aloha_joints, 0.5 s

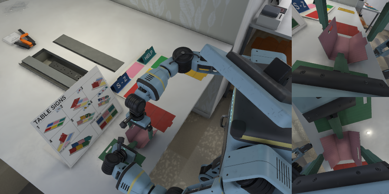R joints 94 5 -102 71 99 -79 -7, 457 21 71, -11 4 -99, 95 -30 -12, 110. L joints 45 15 -29 64 89 -89 94, 474 65 15, -22 -85 -48, -97 25 -1, 0. Torso joints 520. Base. Camera 236 654 1141, 19 -61 -77, -95 -30 0
[0.780, 0.258, -0.500, 1.119, 1.560, -1.551, 1.646, 0.00, 1.646, 0.084, -1.778, 1.246, 1.721, -1.373, -0.126, 1.00, 0.520, 0.000, 0.000, 0.000]

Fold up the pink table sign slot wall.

[0.778, 0.258, -0.511, 1.111, 1.541, -1.547, 1.645, 0.00, 1.648, 0.082, -1.777, 1.242, 1.723, -1.375, -0.129, 1.00, 0.519, 0.000, 0.000, 0.000]
